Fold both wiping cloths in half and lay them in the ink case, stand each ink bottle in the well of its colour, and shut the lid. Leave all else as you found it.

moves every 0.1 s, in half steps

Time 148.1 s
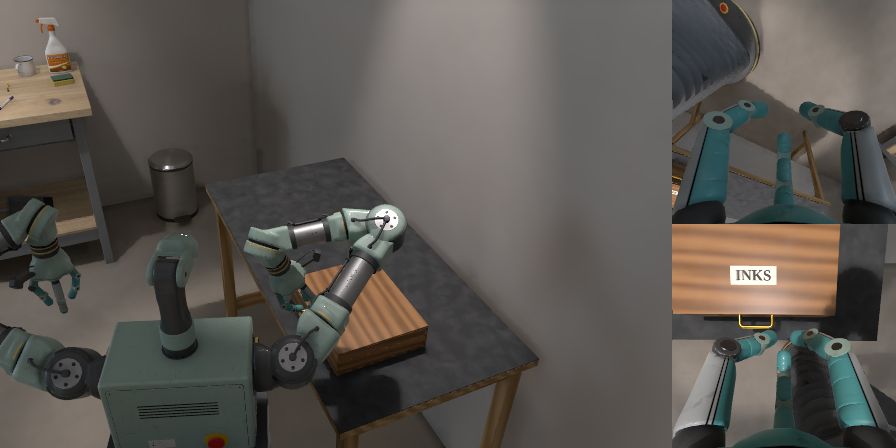C535 R488759537539590518496521402019t500483647i515509647m485509646e534698532 L340751525500600499400500500042t500529647i525485647m475486647e292711477

hold
hold
hold
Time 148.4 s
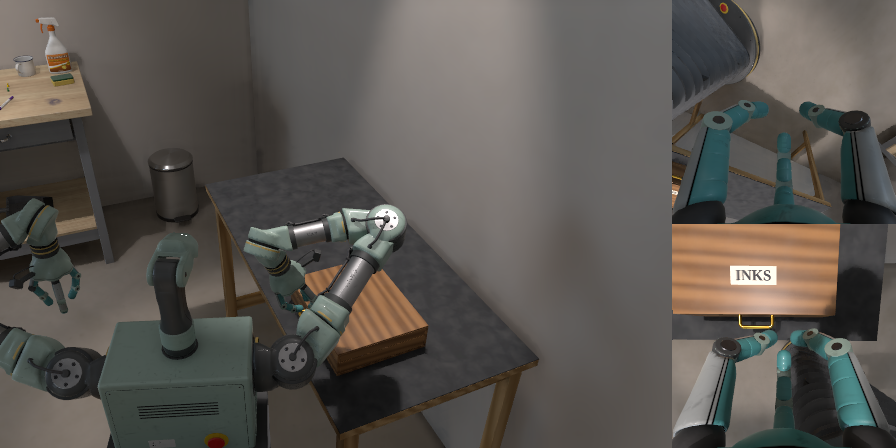C535 R488759536539590518496521402019t500483647i515509647m485509646e534698532 L340751525500600499400500500042t500529647i525485647m475486647e292711477

done
